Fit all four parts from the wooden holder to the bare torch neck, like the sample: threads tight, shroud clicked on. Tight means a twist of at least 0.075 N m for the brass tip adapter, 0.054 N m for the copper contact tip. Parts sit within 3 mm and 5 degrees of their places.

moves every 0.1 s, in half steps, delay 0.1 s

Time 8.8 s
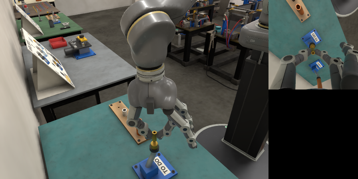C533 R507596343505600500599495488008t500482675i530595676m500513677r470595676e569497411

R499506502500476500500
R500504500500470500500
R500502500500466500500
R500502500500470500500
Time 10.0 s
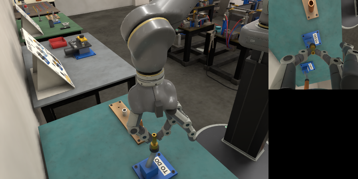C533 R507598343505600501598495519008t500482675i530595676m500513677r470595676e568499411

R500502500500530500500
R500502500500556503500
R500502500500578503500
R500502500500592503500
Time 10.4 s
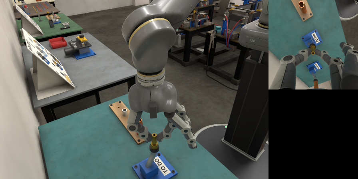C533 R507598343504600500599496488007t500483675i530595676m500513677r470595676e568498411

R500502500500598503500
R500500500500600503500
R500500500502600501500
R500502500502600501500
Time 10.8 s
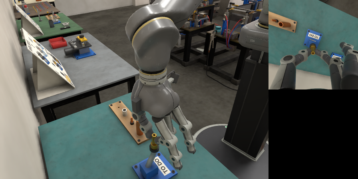C533 R507598343501600498564498423007t500483675i530595676m500513677r470595676e572495409

R500502500502600501500
R500500500502602501500
R500500500503604500500
R500500500501604498500
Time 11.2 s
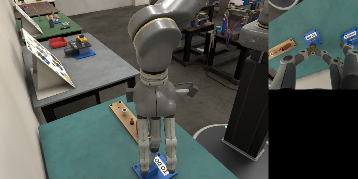C533 R507599343500600499491499400007t500483675i530595676m500513677r470595676e575493404

R499502502500604500500
R500500500502602501500
R500500500500604500500
R500502500500604500500
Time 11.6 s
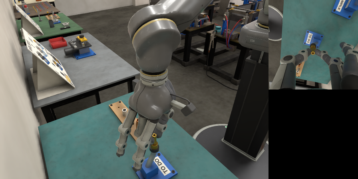C533 R506599343500600500422500437007t500483675i530595676m500513677r470595676e579494400

R500500503500604500500
R502500501500604500500
R500500500500604500500
R502500501500606500500
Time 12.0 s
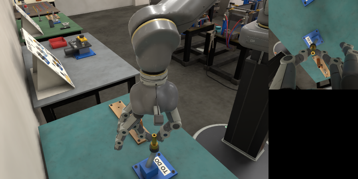C533 R506599343500600500401500513007t500483675i530595676m500513677r470595676e582494396

R502500501502608501500
R500500500502608501500
R500500500499608502500
R502500501499608502500
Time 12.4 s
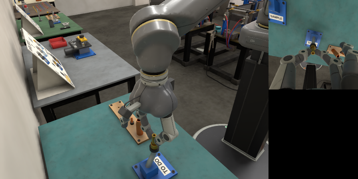C533 R507599343500600500444500583007t500483675i530595676m500513677r470595676e586496391

R502500501500610500500
R500500500500608500500
R500500500500608500500
R500500500500610500500
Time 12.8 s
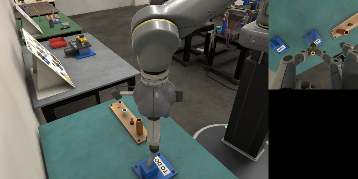C533 R507599343500600500524500597008t500483675i530595676m500513677r470595676e590499386

R500500500502610501500
R501500498502608501500
R500500500500606500500
R500500500500592500500
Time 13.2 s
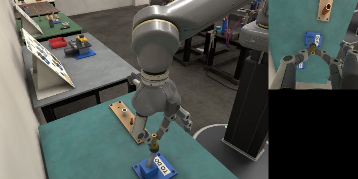C533 R507599343500600500589500546008t500483675i530595676m500513677r470595676e594503381

R500500500500572500500
R500500500500540500500
R500500500500514500500
hold
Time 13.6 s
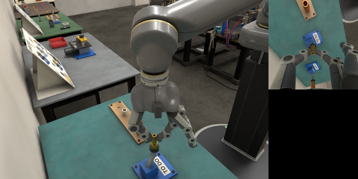C533 R507599343500600500600500503007t500483675i530595676m500513677r470595676e596507378

hold
R500500500500496500500t500508497m500488496
Rt500503499m500495499
R500500500500494500500t500499500m500501500
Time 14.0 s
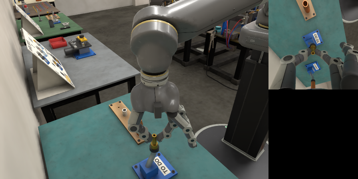C533 R507599343500600500600500504008t500483675i530595676m500514678r470595676e596507378

R502500501500492500500t500498500m500502500
R500500500500486500500t500497500m500503500
R500500500500478500500t500496500m500504500
R500500500500460500500i500502499r500502499
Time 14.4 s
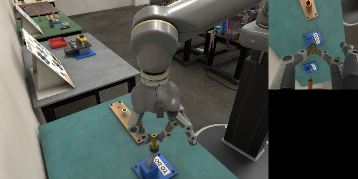C533 R507599343500600500599500513013t500480675i530595676m500516678r470595676e596506379

R499498502500440500500t500498500i500513493m500504500r500513493
R499498502500418500500i500517491r500517491
R500498500500400500500i500521487r500521487
R500498500500392500500i500516489m500501500r500516489
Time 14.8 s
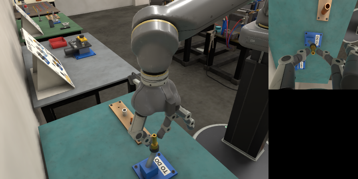C533 R507599343500600500579500561020t500477675i530609669m500520678r470609669e594503381

R500498500500392500500t500499501i500511492m500501500r500511492
R499498502500392500500i500507495r500507495
R500500500498392499500
R500498500498392499500i500501499r500501499
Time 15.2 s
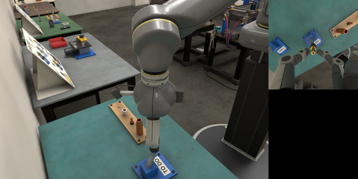C533 R507598343500600500507500600022t500476676i530624658m500521678r470624658e591499386

R499500502500392500500i500501499r500501499
R500500500500392500500
R502500501501392498500
R499498502500392500500
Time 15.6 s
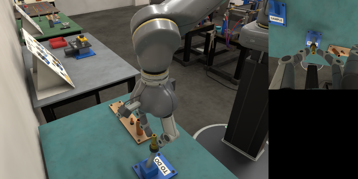C533 R507598343500600500430500572022t500476676i530623659m500521678r470623659e587496391

R500498500500392500500
R502500501500392500500
R500502500501392498500i500502498r500502498
R500500500501394498500
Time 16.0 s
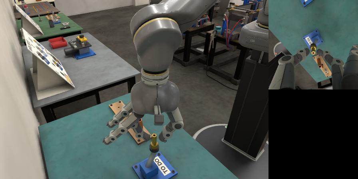C533 R507598343500600500400500495022t500476676i530623658m500521678r470623658e583494396

R500500500500398500500
R500498500500398500500
R500498500500398500500i500503497r500503497
R499500502501398498500
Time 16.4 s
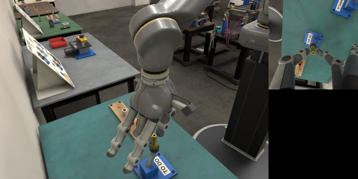C533 R507598343500600500434500425022t500476676i530623659m500521678r470623659e579493400

R500500500501396498500
R500500500500396500500
R500500500500398500500
R500500500500398500500
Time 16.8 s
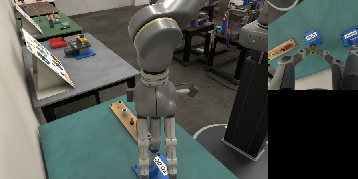C533 R507598343500600500509500400022t500476676i530622659m500521678r470622659e575493405

R499500502500396500500
R500500500500396500500
R500500500501398498500
R500502500501398498500
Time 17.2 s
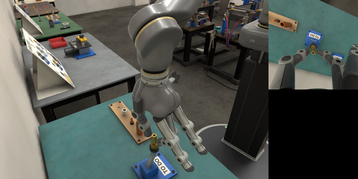C533 R507598343500600500578500437022t500476676i530622659m500521678r470622659e572494409

R500502500500398500500
R500500500500404500500
R500498500500418500500
R500500500500442500500
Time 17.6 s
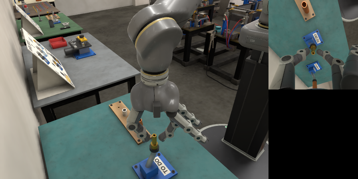C533 R507598343500600500600500508022t500476676i530622659m500521678r470622659e569495411

R500500500500472500500
hold
hold
Rt500503500i500502498m500497500r500502498
R500500500500504500500t500506500m500495500
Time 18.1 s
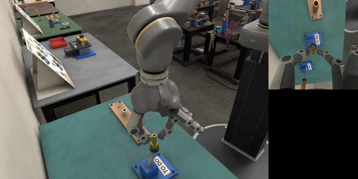C533 R507598343500600500596500527022t500476676i530622659m500521678r470622659e568496413

R500500500500506500500m500495500
R500500500500506500500t500506500i500503497m500495500r500503497
R502500501500508500500t500506500m500495500
R500500500500516500500t500501500m500499500
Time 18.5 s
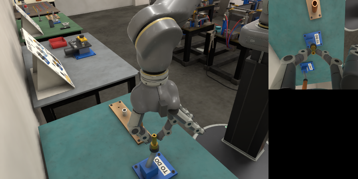C533 R507598343500600500597500523012t500482676i530621660m500517678r470621660e568496412

R500500500500536500500t500505498i500503498m500493497r500502498
R500500500500558500500t500509496i500499501m500486494r500499501
R500500500500578500500t500512495i500494505m500482492r500495504
R500498500500594500500t500511495i500492506r500493506
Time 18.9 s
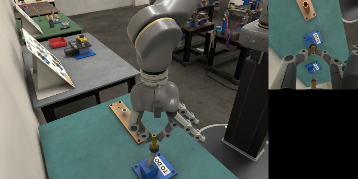C533 R507599343500600500600500496009t500483676i530622660m500515678r470620662e569495411

R500498500500602500500t500512495i500491507m500482493r500492506
R500498500499602502500i500493505r500493505
R500498500499602502500i500492505r500496503
R502498501500604500500
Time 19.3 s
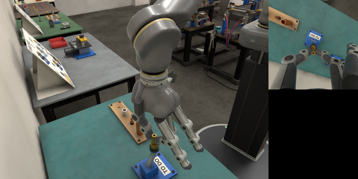C533 R507599343500600500570500429007t500484676i530612667m500515678r470609669e572494408

R500498500500604500500i500494503
R500498500500602500500i500494503r500500499
R500498500500602500500i500493504r500499500
R500498500500602500500i500493503r500499500
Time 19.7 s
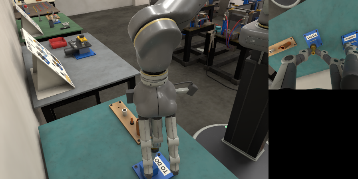C533 R507599343500600500497500400007t500484676i530603672m500515678r470608670e575494404

R500498500500602500500r500494503
R500498500500602500500i500496501r500493504
R500498500500604500500i500498501r500493504
R500498500500602500500r500494503
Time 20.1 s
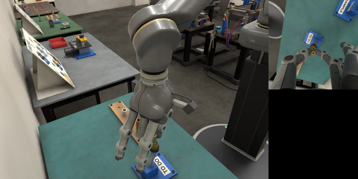C533 R507599343500600500427500432007t500484676i530596675m500515678r470603673e579494400

R500498500500604500500
R500498500502606501500
R500498500502606501500r500497501
R500498500499608502500
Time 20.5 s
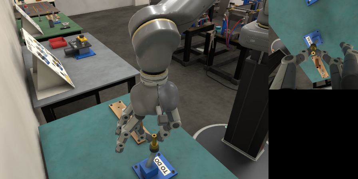C533 R507599343500600500400500506007t500484676i530595676m500514678r470597675e582494396

R500498500499608502500
R499498502500608500500
R500498500500606500500
R500498500500606500500
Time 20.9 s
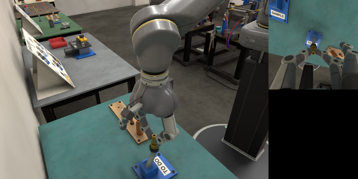C533 R507599343500600500438500578007t500484676i530595676m500514678r470595676e586496391

R502498501500608500500e522516472
R500498500500608500500
R500498500502608501500
R502498501502608501500
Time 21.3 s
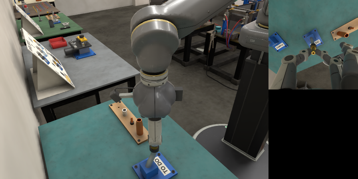C533 R507599343500600500516500599007t500484676i530595676m500515678r470595676e590499385

R502498501499606502500
R502498501499608502500
R502498501500602500500
R500500500500584500500
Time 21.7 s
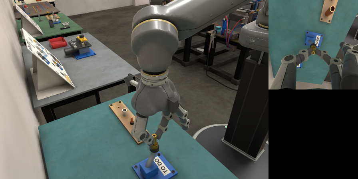C533 R507599343500600500584500554007t500484676i530595676m500514678r470595676e595503381

R500498500500558500500
R500498500500528500500
hold
hold
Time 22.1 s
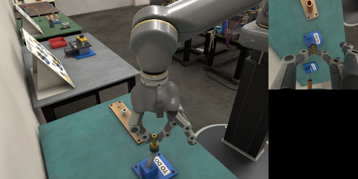C533 R507599343500600500599500511007t500484676i530595676m500514678r470595676e596506378

hold
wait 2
R502496501
hold
hold
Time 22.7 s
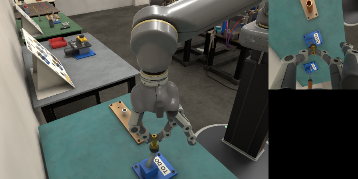C533 R507599343500600500599500512007t500484676i530595676m500514678r470595676e596506378

R500496500500498500500t500510496m500485493
R500496500500496500500t500504499m500494498
R500498500500496500500t500499500m500501500
R500498500500492500500t500498500m500502500
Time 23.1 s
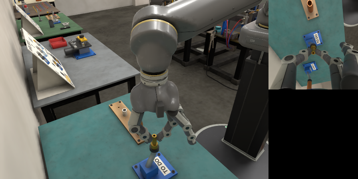C533 R507599343500600500599500513009t500483676i530595676m500515678r470595676e596506379

R502498501500486500500t500497500m500503500
R502498501500478500500t500496499m500503499
R500500500500460500500t500495500i500512494m500504500r500512494
R500502500500440500500i500517491m500503500r500517491
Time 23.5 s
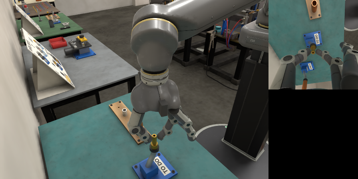C533 R507598343500600500596500528016t500479676i530595676m500518678r470595676e596505379

R499500502500418500500t500498500i500517490r500517490
R500498500500400500500i500516489r500516489
R500500500500392500500i500513490r500514490
R502500501500392500500i500509492r500510492
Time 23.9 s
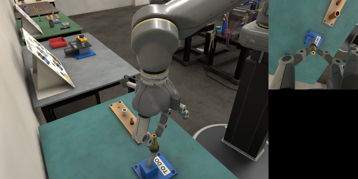C533 R507598343500600500558500582021t500477676i530617663m500521678r470617663e593502382

R499500502500392500500i500505496
R500500500500392500500r500502498
R500500500500392500500i500501499r500503497
R502498501500392500500
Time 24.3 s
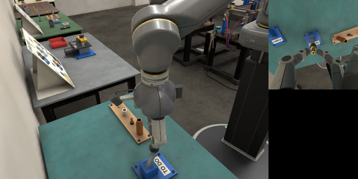C533 R507599343500600500477500597021t500477676i530625657m500521678r470622659e590498387

R500498500501392498500
R500500500501392498500i500501499r500504496
R500502500500392500500
R500498500498392499500
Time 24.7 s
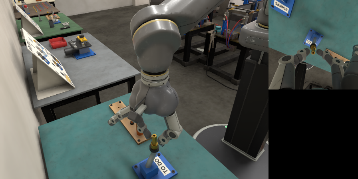C533 R507599343500600500412500548021t500477676i530624657m500521678r470622659e585495392

R502498501500394497500
R499500502500396500500
R500500500500398500500
R500498500500398500500
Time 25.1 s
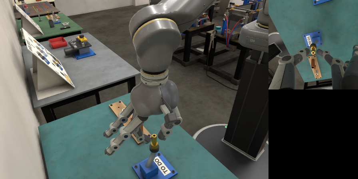C533 R507599343500600500405500468021t500477676i530624657m500521678r470622659e582494397

R500500500500398500500
R499500502500398500500
R500500500501398498500
R500500500501396498500
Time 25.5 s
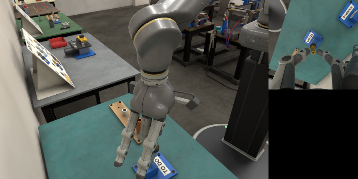C533 R507598343500600500456500410021t500477676i530624657m500521678r470622659e578493402

R500500500500396500500
R500500500500398500500
R500500500500398500500
R500500500500398500500
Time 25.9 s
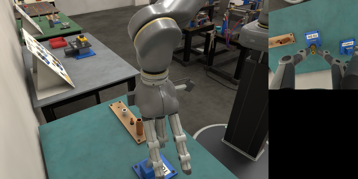C533 R507598343500600500534500406021t500477676i530624657m500521678r470622659e574494406

R500500500500398500500
R502500501500398500500
R500500500500398500500
R500500500500396500500
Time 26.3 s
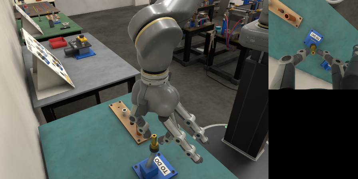C533 R507598343500600500591500459021t500477676i530624657m500521678r470622659e571494409

R499500502500402500500
R500500500500418500500
R500500500500438500500
R501500498500468500500
